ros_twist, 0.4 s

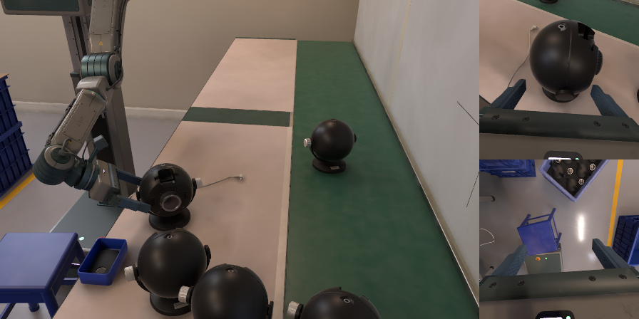R 725 -240 263, 0 0 -100, 0 -100 0, 110. L 628 465 89, -40 72 -57, 88 48 -1, 110. Camera 1375 817 639, -86 -12 -50, -14 99 0

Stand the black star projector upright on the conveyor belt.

right_twist: {linear: {x: 0.000, y: 0.000, z: 0.000}, angular: {x: 0.00, y: 0.00, z: 0.00}}
right_gripper: {position: 0.110}
left_twist: {linear: {x: -0.030, y: 0.055, z: -0.044}, angular: {x: 0.00, y: 0.00, z: 0.00}}
left_gripper: {position: 0.110}
